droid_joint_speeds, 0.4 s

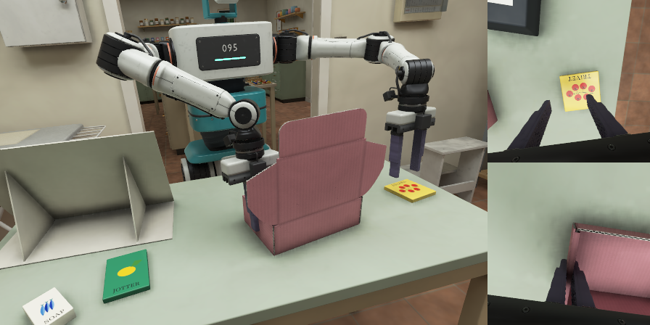R joints 95 15 -119 81 -88 59 -120, 534 -70 838, 14 2 -99, -11 99 0, 9. L joints 84 58 -94 86 -94 78 -146, 510 375 879, 4 0 -100, -11 99 0, 70. Torso joints 385. Base. Camera 1078 -257 1230, -89 26 -38, 31 95 -7

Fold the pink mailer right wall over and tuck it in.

[0.04, 0.22, -0.05, 0.19, -0.07, -0.04, -0.01, 0.77, -0.16, -0.06, -0.04, -0.29, 0.04, -0.10, -0.26, 0.03, 0.000, 0.000, 0.000, 0.000]
